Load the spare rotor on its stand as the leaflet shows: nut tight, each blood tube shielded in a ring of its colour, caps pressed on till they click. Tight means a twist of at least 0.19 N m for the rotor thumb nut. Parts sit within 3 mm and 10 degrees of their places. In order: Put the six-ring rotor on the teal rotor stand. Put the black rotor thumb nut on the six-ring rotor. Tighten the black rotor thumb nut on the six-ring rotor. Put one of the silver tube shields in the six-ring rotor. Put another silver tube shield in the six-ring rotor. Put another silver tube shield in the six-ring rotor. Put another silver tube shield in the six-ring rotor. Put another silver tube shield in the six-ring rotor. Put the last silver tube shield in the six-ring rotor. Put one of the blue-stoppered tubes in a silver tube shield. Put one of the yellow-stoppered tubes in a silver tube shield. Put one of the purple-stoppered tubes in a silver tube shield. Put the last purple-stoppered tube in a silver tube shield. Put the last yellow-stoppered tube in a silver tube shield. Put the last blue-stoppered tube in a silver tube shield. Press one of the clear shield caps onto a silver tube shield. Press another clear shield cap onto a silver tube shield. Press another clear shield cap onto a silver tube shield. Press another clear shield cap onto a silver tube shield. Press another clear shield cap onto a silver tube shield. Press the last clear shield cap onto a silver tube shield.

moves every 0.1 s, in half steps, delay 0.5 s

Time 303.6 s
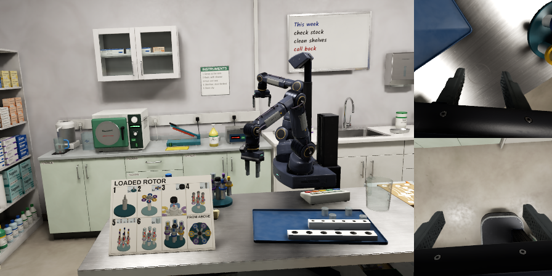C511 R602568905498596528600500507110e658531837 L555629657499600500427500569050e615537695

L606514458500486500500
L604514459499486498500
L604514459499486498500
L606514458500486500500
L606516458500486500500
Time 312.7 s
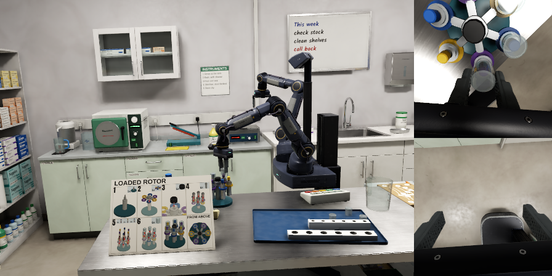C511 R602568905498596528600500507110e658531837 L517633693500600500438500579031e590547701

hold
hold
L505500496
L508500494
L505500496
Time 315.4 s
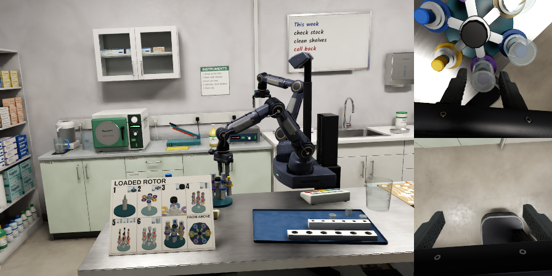C511 R602568905498596528600500507110e658531837 L517638692500600500438500578044e588548701

L556458461500494500500
L576486447500492500500
L588504439500490500500
L592512436500490500500
L592514436500490500500
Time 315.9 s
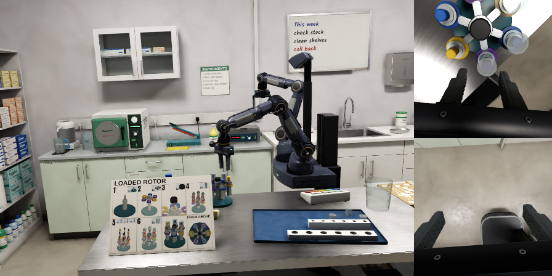C511 R602568906498596528600500507110e658531837 L519626691500600500438500578044e592545701

L591514437500490500500
L591514437500490500500
L591514437500490500500
L591514437500490497500
L591514437500490497500
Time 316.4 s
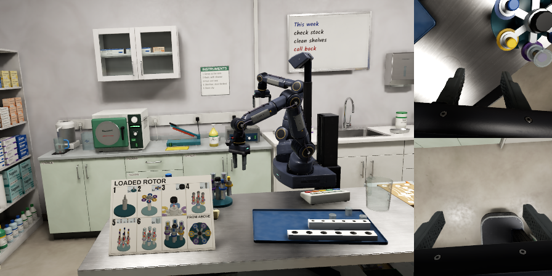C511 R602568905498596528600500507110e658530837 L540625676500600500431500573050e608538698

L591514437500490500500
L591514437500490500500
L591514437499490498500
L589514438499490498500
L589514438500490500500
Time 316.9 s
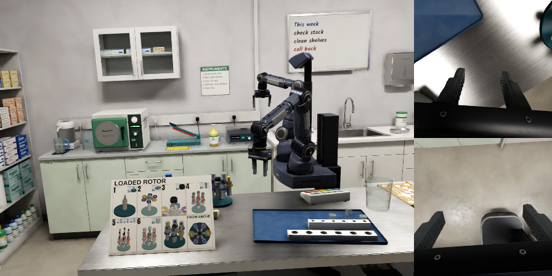C511 R602568905498596528600500507110e658530837 L564629658500600500425500566050e621535697

L591514437500490500500
L592514436500490500500
L588514437500490500500
L591514437499490498500
L589514438497490500500
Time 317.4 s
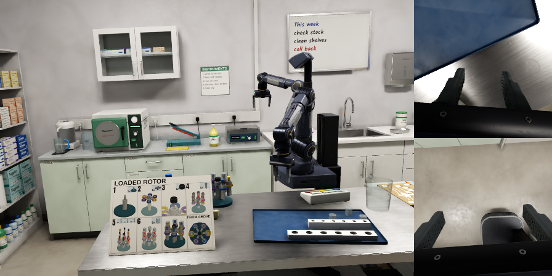C511 R602568905498596528600500507110e658530837 L585633642500600500420500560050e626535696

L591514437497490500500
L589520438500490500500
L583530440500490500500
L569544452500492500500
L545556470499496498500
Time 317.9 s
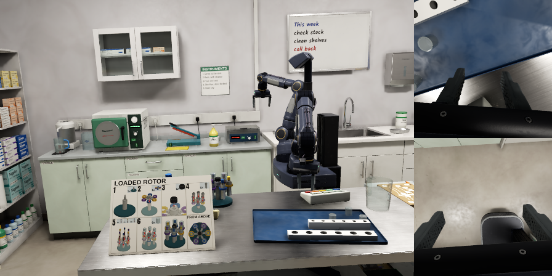C511 R602568905498596528600500507110e658530837 L612637623500600501414500551050e625538690

L524556485
L507544496
L503526500498498501500
L498510501
hold
